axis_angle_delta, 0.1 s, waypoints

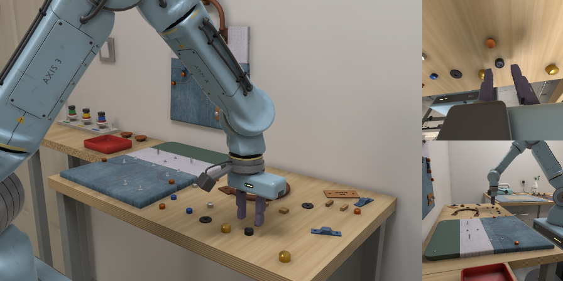R 442 -234 39, 0 1 -100, -1 -100 -1, 29. Camera -172 -667 393, 74 62 -27, 64 -77 -1

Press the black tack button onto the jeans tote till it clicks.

position: 0.0 -0.1 -1.7; rotation: -0.69 -0.11 0.71 0.6
